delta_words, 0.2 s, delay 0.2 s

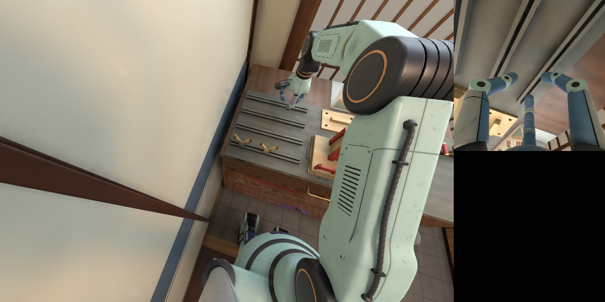R 278 570 499, 1 100 0, 27 0 96, 46, tips 0 -31 147, 27 16 147, -27 15 147. Base. Camera 641, 0 91 42, 100 0 0

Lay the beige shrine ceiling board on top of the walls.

R right 1 tipaway 0 close 1i500500500m500500500 B502454500
